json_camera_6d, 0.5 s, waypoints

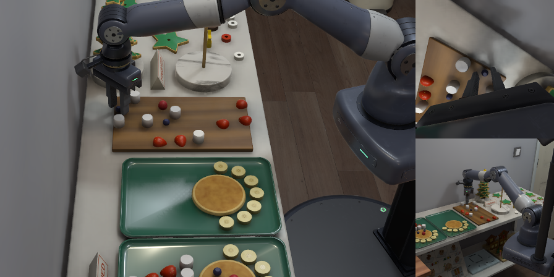R -209 -78 1624, -5 73 68, -77 -46 44, 29. Base. Camera 1081, 5 -74 -68
{"arm": {"position": [-0.209, -0.078, 1.624], "rotation": [-0.635, 0.501, -0.588, -0.771, -0.457, 0.443], "gripper": 0.029}, "base": [0.000, 0.000, 0.000]}

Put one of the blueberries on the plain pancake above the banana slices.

{"arm": {"position": [-0.210, -0.074, 1.627], "rotation": [-0.635, 0.500, -0.588, -0.771, -0.458, 0.443], "gripper": 0.029}, "base": [0.000, 0.000, 0.000]}
